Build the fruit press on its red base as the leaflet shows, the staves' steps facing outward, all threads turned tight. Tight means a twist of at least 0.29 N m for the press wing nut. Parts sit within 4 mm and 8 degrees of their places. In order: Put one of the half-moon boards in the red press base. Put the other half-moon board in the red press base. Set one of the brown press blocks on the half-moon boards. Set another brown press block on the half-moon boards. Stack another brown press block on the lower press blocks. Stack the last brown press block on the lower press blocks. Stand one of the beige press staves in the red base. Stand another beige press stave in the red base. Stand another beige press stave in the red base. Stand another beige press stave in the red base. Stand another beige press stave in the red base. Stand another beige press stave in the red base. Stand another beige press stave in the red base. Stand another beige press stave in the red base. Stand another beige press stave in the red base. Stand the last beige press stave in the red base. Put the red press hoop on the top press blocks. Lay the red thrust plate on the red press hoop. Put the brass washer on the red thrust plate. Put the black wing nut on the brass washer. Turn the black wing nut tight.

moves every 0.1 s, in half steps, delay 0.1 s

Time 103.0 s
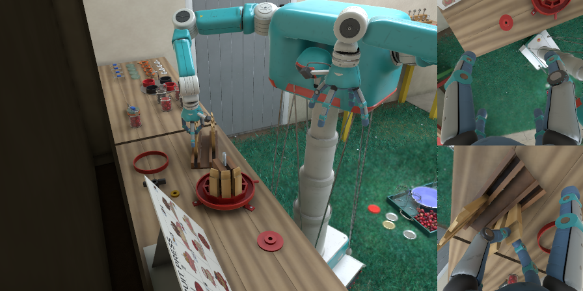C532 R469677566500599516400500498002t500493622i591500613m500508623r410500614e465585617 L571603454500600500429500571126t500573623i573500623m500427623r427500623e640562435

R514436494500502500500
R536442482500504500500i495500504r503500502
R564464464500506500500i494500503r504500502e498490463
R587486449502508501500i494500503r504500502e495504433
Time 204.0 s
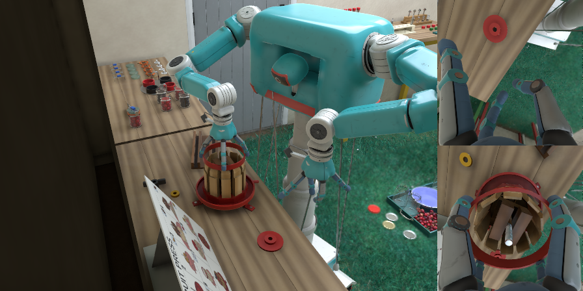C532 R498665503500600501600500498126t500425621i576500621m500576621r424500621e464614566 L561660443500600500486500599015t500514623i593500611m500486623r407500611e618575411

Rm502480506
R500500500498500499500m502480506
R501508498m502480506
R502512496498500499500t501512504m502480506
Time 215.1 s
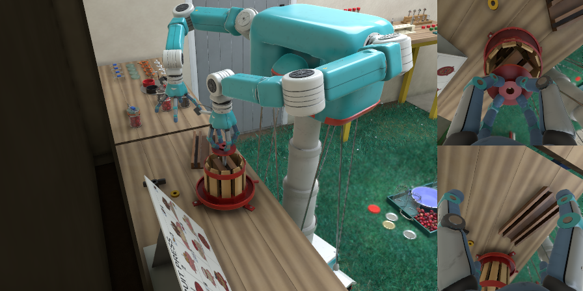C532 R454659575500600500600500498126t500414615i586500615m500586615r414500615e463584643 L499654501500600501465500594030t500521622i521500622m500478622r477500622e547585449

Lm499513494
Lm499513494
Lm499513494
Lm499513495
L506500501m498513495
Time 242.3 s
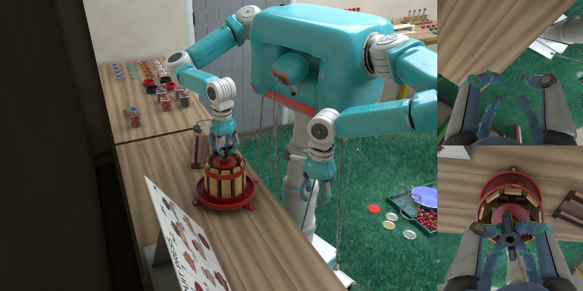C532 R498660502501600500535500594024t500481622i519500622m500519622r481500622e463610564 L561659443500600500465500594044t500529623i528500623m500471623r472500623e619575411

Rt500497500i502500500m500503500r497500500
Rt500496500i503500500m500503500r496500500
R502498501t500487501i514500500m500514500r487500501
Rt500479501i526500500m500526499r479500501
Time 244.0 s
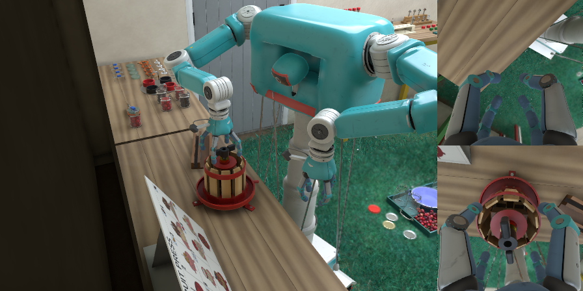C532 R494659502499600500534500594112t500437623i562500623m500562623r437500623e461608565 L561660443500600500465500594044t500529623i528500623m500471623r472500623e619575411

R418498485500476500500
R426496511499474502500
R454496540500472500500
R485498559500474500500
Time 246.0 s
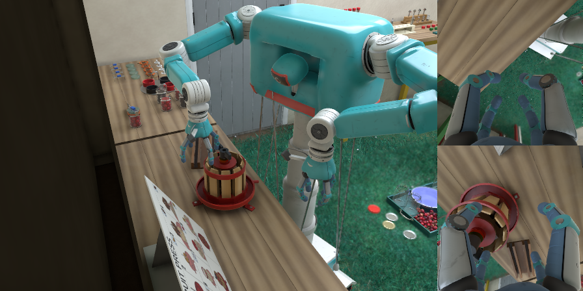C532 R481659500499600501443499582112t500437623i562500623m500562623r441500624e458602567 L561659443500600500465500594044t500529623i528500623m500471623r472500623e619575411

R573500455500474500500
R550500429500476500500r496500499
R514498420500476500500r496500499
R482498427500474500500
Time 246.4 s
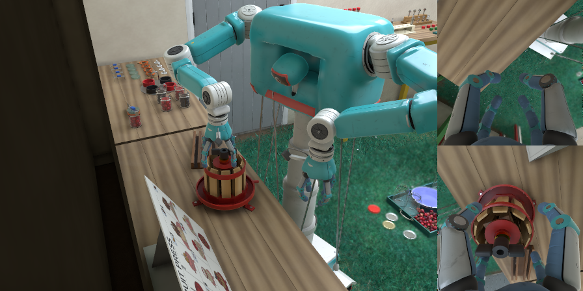C532 R494660494499600501429499570112t500437623i562500623m500562623r439500624e464602556 L561660443500600500465500594044t500529623i528500623m500471623r472500623e619575411

R454498453500474500500
R440498487498474499500r503500501
R447498523497474501500r505500501
R466498552499474502500r505500501
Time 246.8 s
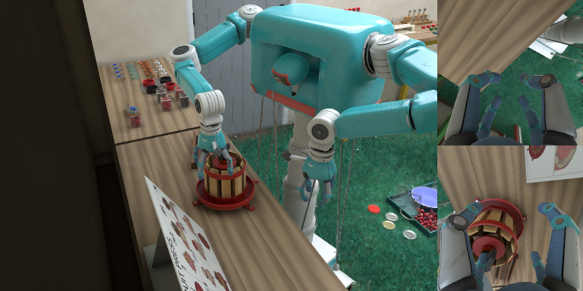C532 R488660481500600501415499553112t500437623i562500623m500562623r433500622e468599550 L561660443500600500465500594044t500529623i528500623m500471623r472500623e619575411

R503498568500474500500r504500501
R539498566500474500500r501500500
R569500542500474500500r499500500
R585500512503474499500r497500499
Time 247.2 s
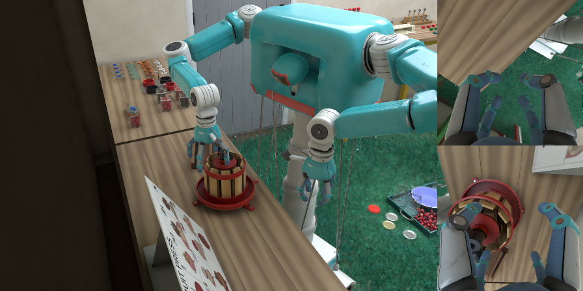C532 R487660493499600500407499535112t500437623i562500623m500562623r441500624e461599560 L561660443500600500465500594044t500529623i528500623m500471623r472500623e619575411

R583500476503474499500r496500499
R568498446500474500500r495500499
R534498430498476499500r497500499
R498498430500476500500
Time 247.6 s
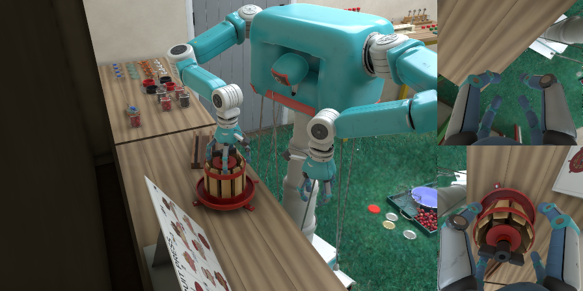C532 R503661489499600501401499516112t500437623i562500623m500562623r436500623e468600550 L561660443500600500465500594044t500529623i528500623m500471623r472500623e619575411

R464498450500474500500
R446498478498474499500r504500501
R446498516498474499500r505500502e472502531
R456498550499474502500r504500501
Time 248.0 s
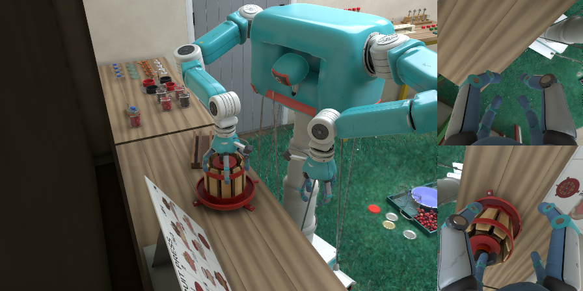C532 R500661479500600501400500499112t500437623i562500623m500562623r434500622e472598545 L561660443500600500465500594044t500529623i528500623m500471623r472500623e619575411

R490498571499474502500r502500501
R524500578500474500500
R558500559501474498500r498500500
R570498538500476500500r497500499
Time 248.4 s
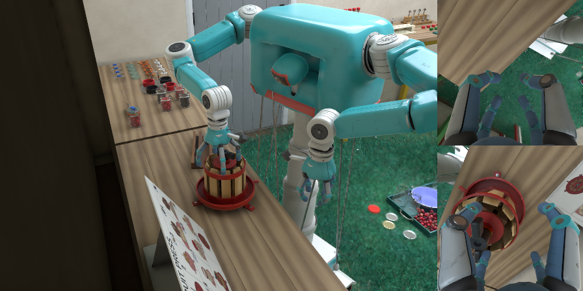C532 R494661489499600500402499480112t500437623i562500623m500562623r441500624e464598555 L561660443500600500465500594044t500529623i528500623m500471623r472500623e619575411

R529500541502484501500r496500499
R472500549
R463500535
hold
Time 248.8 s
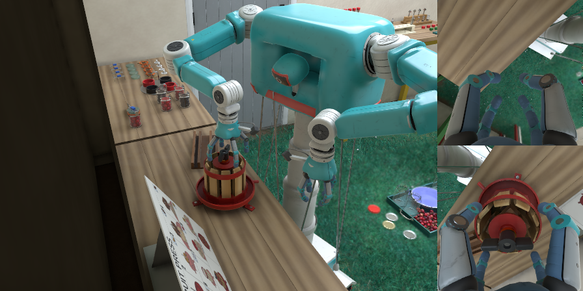C532 R500662501499600501406499466112t500437623i562500623m500562623r438500623e461598559 L561660443500600500465500594044t500529623i528500623m500471623r472500623e619575411

hold
hold
hold
hold
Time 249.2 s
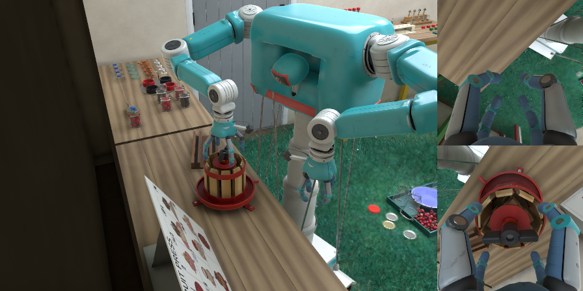C532 R499662502499600501406499466112t500437623i562500623m500562623r437500623e460598561 L561660443500600500465500594044t500529623i528500623m500471623r472500623e619575411

R499498502
hold
R501498503
hold
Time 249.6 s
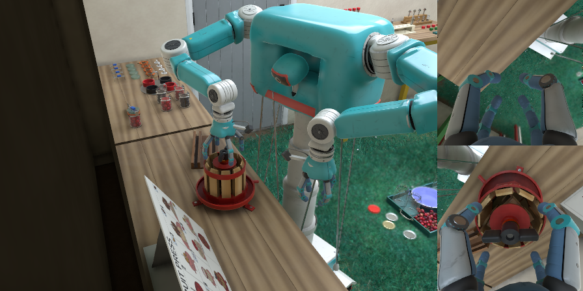C532 R498662502499600501406499466112t500437623i562500623m500562623r437500623e460598561 L561660443500600500465500594044t500529623i528500623m500471623r472500623e619575411

hold
hold
Rt500509500i491500500m500491500r508500500
Rt500513500i488500500m500487500r512500500
Ri488500500m500487500r512500500
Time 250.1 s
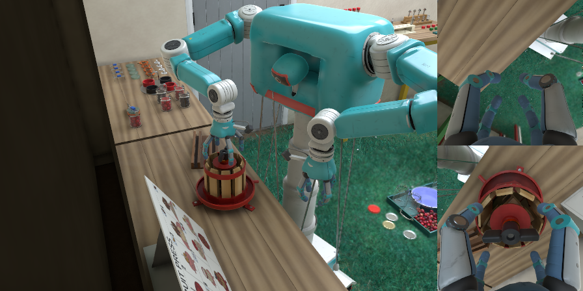C532 R498662502499600501406499466104t500441623i559500623m500559623r440500623e460598562 L561660443500600500465500594044t500529623i528500623m500471623r472500623e619575411

Rt500507500i488500500m500488500r512500500
Ri488500500m500487500r512500500
Rt500503500i488500500m500488500r512500500
Rt500505500i488500500m500488500r512500500
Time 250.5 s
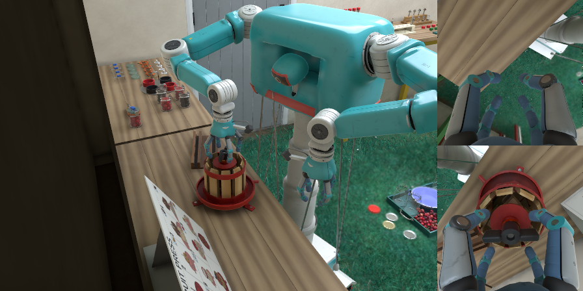C532 R498662502499600501406499466080t500451623i544500623m500544623r454500623e460598562 L561660443500600500465500594044t500529623i528500623m500471623r472500623e619575411

Rt500508500i488500500m500488500r512500500
Rt500508500i488500500m500488500r512500500
Rt500511500i488500500m500488500r512500500
Rt500512500i488500500m500488500r512500500
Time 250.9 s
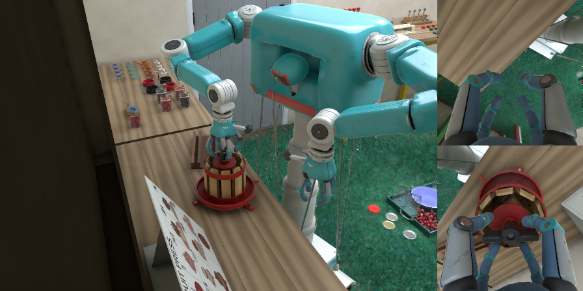C532 R498662502499600501406499466059t500459623i531500623m500531623r468500623e460598562 L561660443500600500465500594044t500529623i528500623m500471623r472500623e619575411

Rt500512500i488500500m500488500r512500500
Rt500513500i488500500m500488500r513500500
Rt500513500i494500500m500495500r511500500
Rt500513499i500500499m500499499r506500499
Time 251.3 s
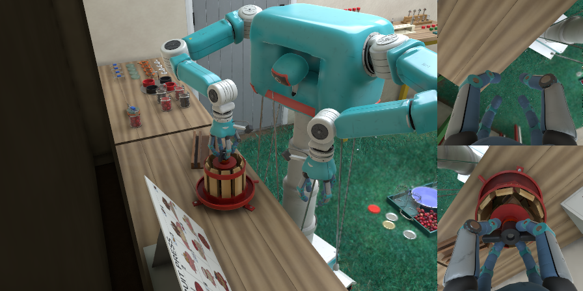C532 R498662502499600501406499466032t500474624i521500624m500519624r480500624e460598562 L561660443500600500465500594044t500529623i528500623m500471623r472500623e619575411

Rt500506499i493500497m500495498r505500498
Rt500506496i482500492m500484493r515500492
Rt500513491i470500483m500472484r526500484
Rt500519488i465500477m500467478r532500478
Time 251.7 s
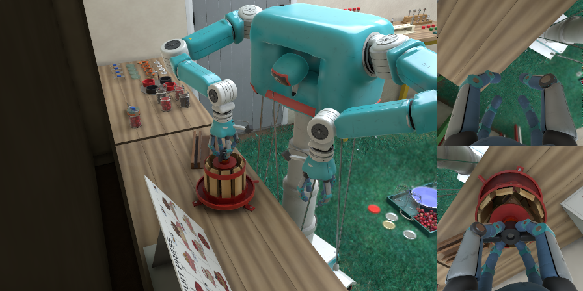C532 R498662502499600501406499466026t500479623i521500624m500518623r482500624e460598562 L561660443500600500465500594044t500529623i528500623m500471623r472500623e619575411

Ri466500478m500469480
R504496502498512499500m500471480r530500479
R504496502498536499500r529500480
R504496500500564500500
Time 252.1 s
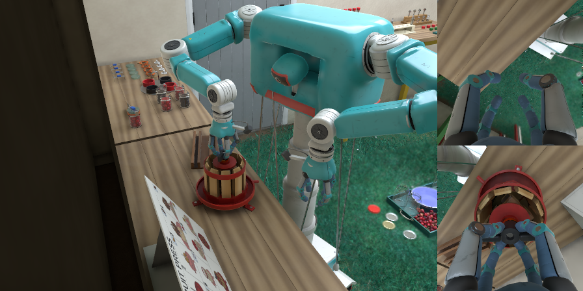C532 R498662503499600500404499473022t500480622i520500624m500516623r484500623e460599562 L561660443500600500465500594044t500529623i528500623m500471623r472500623e619575411

R504496500500588500500
R503496499498602499500e506528505
R504496497498608499500
R502496496500608500500
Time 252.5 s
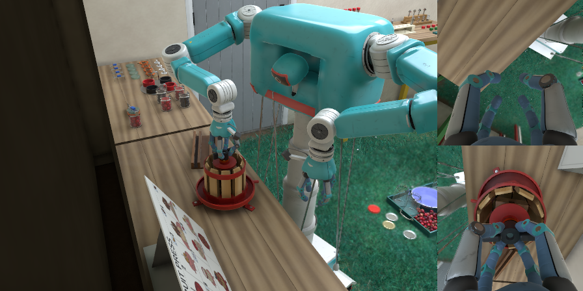C532 R498662503500600500407499538022t500480622i520500623m500516623r484500623e460603563 L561659443500600500465500594044t500529623i528500623m500471623r472500623e619575411

R502496496500608500500
R500494496499610502500
R498494495497610501500
R498494495497608501500
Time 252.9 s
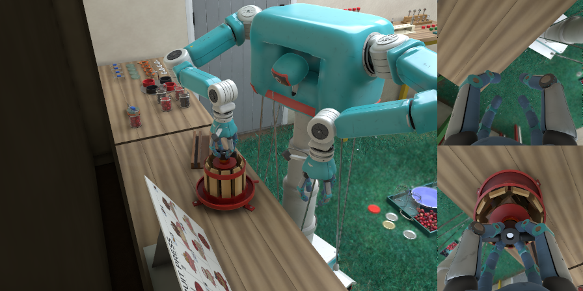C532 R499662503499600501463499593023t500480622i520500623m500516623r484500623e462608564 L561659443500600500465500594044t500529623i528500623m500471623r472500623e619575411

R497494496498608499500e513532506
R495494496498594499500
R495494497499574502500
R494494499499546502500
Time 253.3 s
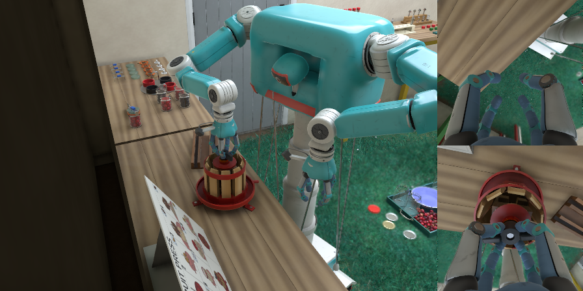C532 R499662502500600500527500596023t500480622i520500623m500516623r484500623e464614565 L561659443500600500465500594044t500529623i528500623m500471623r472500623e619575411

R496494500500522500500t500517490i467499478m501469479r530499479
R497494501
hold
hold
R497494501499518502500
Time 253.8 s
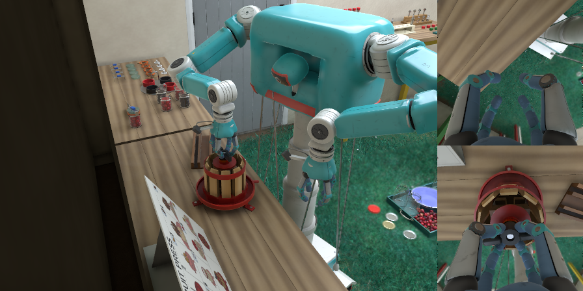C532 R499662502500600500546500589022t500481621i519500623m500517623r483500623e465615565 L561660443500600500465500594044t500529623i528500623m500471623r472500623e619575411

R497494501499534502500
R497494501500540500500
R497494501500536500500t500515492m501469479r530500480e499500502
R497494501499522502500
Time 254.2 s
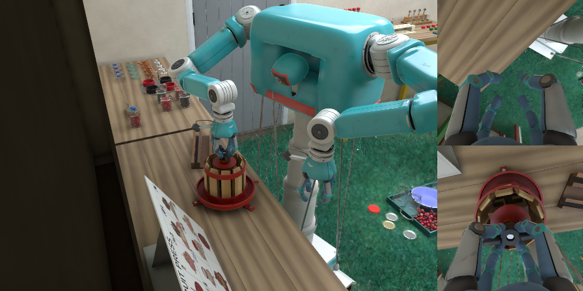C532 R499662502500600500560500580022t500482621i519500623m500517623r483500623e466617565 L561660443500600500465500594044t500529623i528500623m500471623r472500623e619575411

R497494501499510502500
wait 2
Rt500508496i482500491m501482491r517500491
Rt500500499i499500500m500499500r501500500
Rt500498500i502500500m500501500r499500500
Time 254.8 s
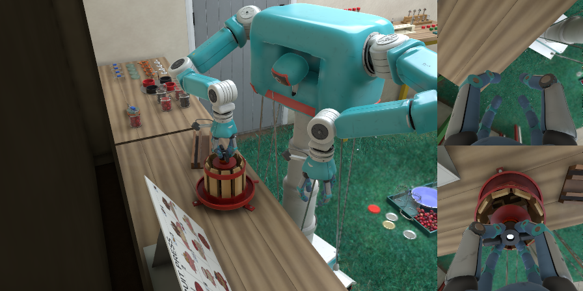C532 R499662502500600500566500575023t500481621i519500623m500517623r483500623e465616565 L561660443500600500465500594044t500529623i528500623m500471623r472500623e619575411

Rt500497500i503500500m500502500r498500500
Rt500497500i504500499m500503499r497500499
Rt500493500i508500499m500509499r492500499
Rt500495501i508500499r491500499
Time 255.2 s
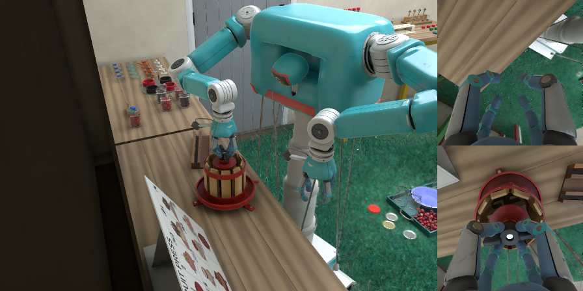C532 R498662502500600500567500574028t500479621i521500624m500520624r480500624e465616565 L561660443500600500465500594044t500529623i528500623m500471623r472500623e619575411

Ri507500500m500506500r491500499
Rt500499501i502500500
Rt500499501r499500500
R504494502500490500500r502500501
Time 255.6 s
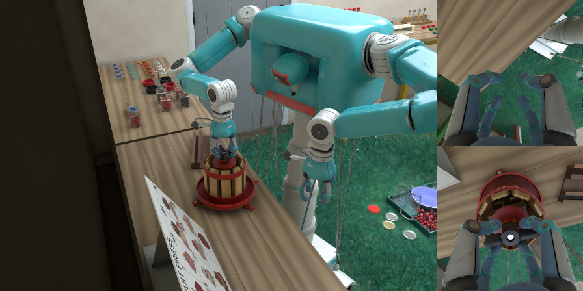C532 R498662502499600500568501573041t500473622i529500623m500527623r470500622e465616565 L561660443500600500465500594044t500529623i528500623m500471623r472500623e619575411

R504488502500474500500
R502470505500468500500
R504446511500476500500r501500500e478452496
R508436529500488500500e470440503
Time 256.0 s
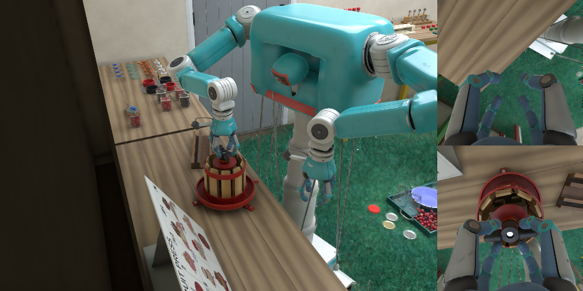C532 R498659502500600500556500583042t500472623i528500623m500528623r472500623e464614565 L561660443500600500465500594044t500529623i528500623m500471623r472500623e619575411

R517438557e465438521
R524444580e465446536
R526446588e469442536
R523452577e475450533
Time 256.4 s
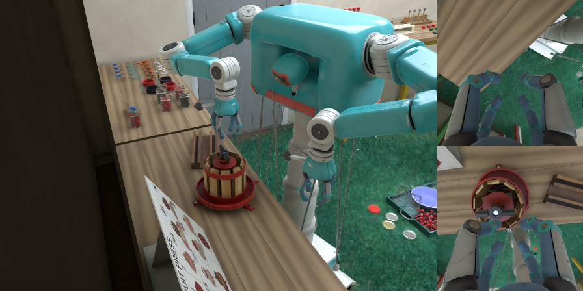C532 R502646513499600499552501586042t500472623i528500623m500528623r472500623e457601569 L561659443500600500465500594044t500529623i528500623m500471623r472500623e619575411

R517462557e483468525
R511476537e493488514
Re497496505
hold
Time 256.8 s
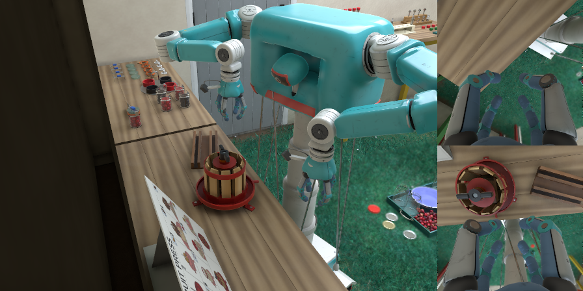C532 R505639525500600499552501586042t500472623i528500623m500528623r472500623e453593574 L561660443500600500465500594044t500529623i528500623m500471623r472500623e619575411

hold
R502498501
hold
hold
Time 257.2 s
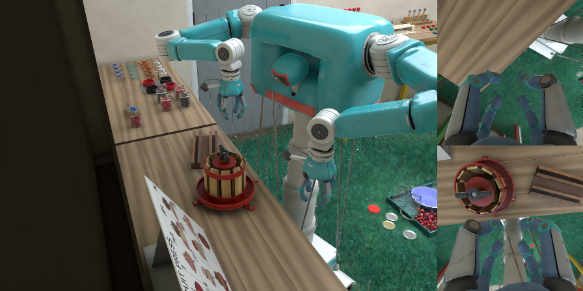C532 R506638526500600500552500585042t500472623i528500623m500528623r472500623e453593575 L561660443500600500465500594044t500529623i528500623m500471623r472500623e619575411

hold
hold
hold
hold
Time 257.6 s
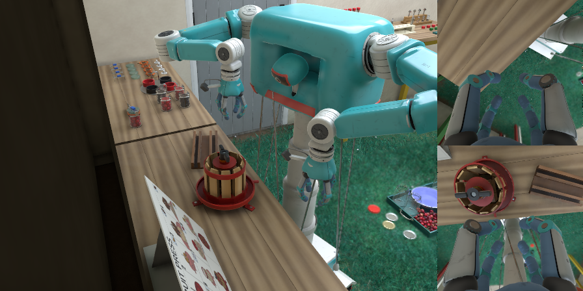C532 R506638526500600500552500585042t500472623i528500623m500528623r472500623e453593575 L561660443500600500465500594044t500529623i528500623m500471623r472500623e619575411

hold
hold
hold
hold
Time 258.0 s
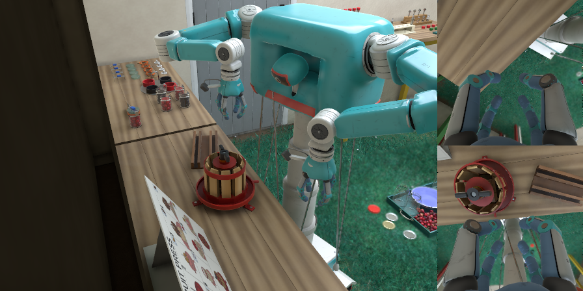C532 R506638526500600500552500585042t500472623i528500623m500528623r472500623e453593575 L561660443500600500465500594044t500529623i528500623m500471623r472500623e619575411

done
